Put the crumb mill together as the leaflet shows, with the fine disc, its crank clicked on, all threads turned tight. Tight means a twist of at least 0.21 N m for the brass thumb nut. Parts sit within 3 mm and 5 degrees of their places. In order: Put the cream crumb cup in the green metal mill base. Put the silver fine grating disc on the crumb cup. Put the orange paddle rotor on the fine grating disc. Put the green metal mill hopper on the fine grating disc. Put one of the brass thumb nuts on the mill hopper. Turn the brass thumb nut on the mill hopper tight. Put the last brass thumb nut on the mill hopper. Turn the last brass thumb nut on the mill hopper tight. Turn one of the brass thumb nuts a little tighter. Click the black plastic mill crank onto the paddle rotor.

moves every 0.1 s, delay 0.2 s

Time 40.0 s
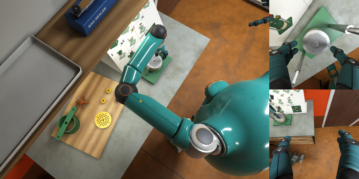C572 R642685403441571540556500583126t500425646i512574647m488574647e722702373 L524736371499600498599501512085t500551646i512449647m488449647e491681306

L458493478511478506500t500496500i500512500m500512500
L454494476516474507500t500495500i500511500m500512500
L452496476520472507500t500493500i500505500m500505500
L453498477521471506500t500490500i500504500m500505500
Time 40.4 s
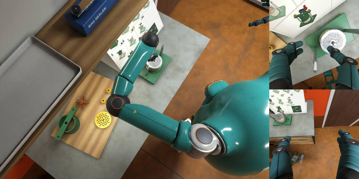C572 R642685403441571540556500583126t500425646i512574647m488574647e722702373 L509732364491599509592505538065t500545646i512463647m488463647e484678294

L453501478521470504500t500499500m500502500
L452502478521469501500t500498499i500505499m500505499e494496445
L453504476518469498500t500498500i500501500m500501500
L453505474513468495500t500495500i500502500m500502500
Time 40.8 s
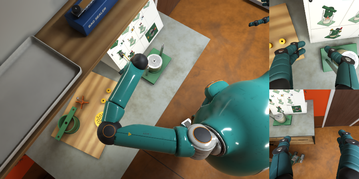C572 R642685403441571540556500583126t500425646i512574647m488574647e722702372 L488732354475591532567493574053t500538646i512468647m488468647e477677268

L454503473507468492500t500497500i500499500m500499500
L456503472502467490500i500501500m500501500
L456502470496466490500t500498500i500499500m500499500
L456501470491465490500t500498500
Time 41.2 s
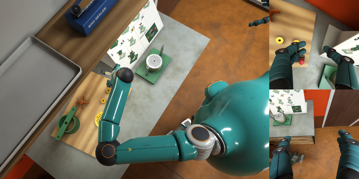C572 R642684403441571540556500583126t500425646i512574647m488574647e721702373 L468733343466589532524475594047t500534645i512470647m488470647e477675251

L457500471488466491500
L456501471486468493500e498501522
L456500472487471497500
L458500474489474500500
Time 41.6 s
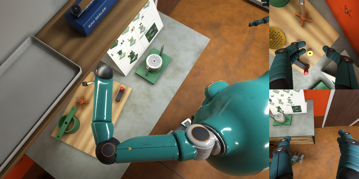C572 R642685403441571540556500583126t500425646i512574647m488574647e721702373 L449734329470595503471489595046t500533645i512469647m488469647e477675252

L464501478493479501500
L472502483497486502500
L481505489499492503500
L491509495500496502500
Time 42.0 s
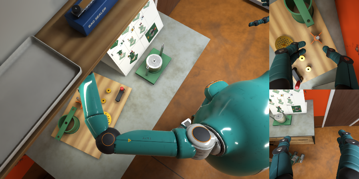C572 R642685403441571540556500583126t500425646i512574647m488574647e721702373 L432734318475595480440501580046t500533645i512469647m488469647e477676261

L497507499
L499502500
hold
hold
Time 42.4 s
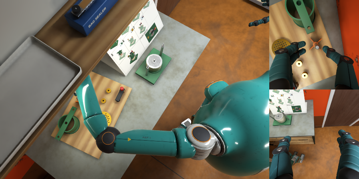C572 R642685403441571540556500583126t500425646i512574647m488574647e721702373 L428737316474594478435500576046t500533645i512469647m488469647e476678261

L500500500
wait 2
L497507500499500500500
L494514501499499499500
L495524501
L498530500
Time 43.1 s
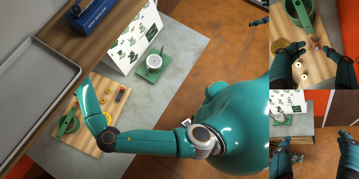C572 R642685403441571540556500583126t500425646i512574647m488574647e721702373 L427738315474594478435500576046t500533645i512469647m488469647e476678262

L500531500
L500527500
L500522500
L500515500
